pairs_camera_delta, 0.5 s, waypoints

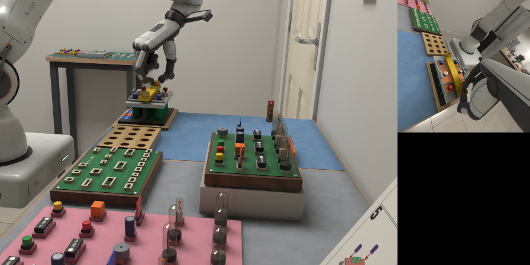R -130 -145 1253, -3 95 30, -80 16 -58, 7, tips 21 46 155, 25 85 156, 9 64 89, -14 61 79, -32 60 72. Base. Camera 338, 4 -95 -31

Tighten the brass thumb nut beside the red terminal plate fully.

position x=+0 y=+0 z=+1 rotation rx=-0.1 ry=+8.8 rz=+3.2 grip=-7 thumb thumb_x=+7 thumb_y=+21 thumb_z=-10 index index_x=+3 index_y=-18 index_z=-9 middle middle_x=+0 middle_y=+0 middle_z=+0 ring ring_x=-1 ring_y=-1 ring_z=+0 little little_x=+1 little_y=+0 little_z=+0 | base forward=+0 left=+0 turn_left=+0.0
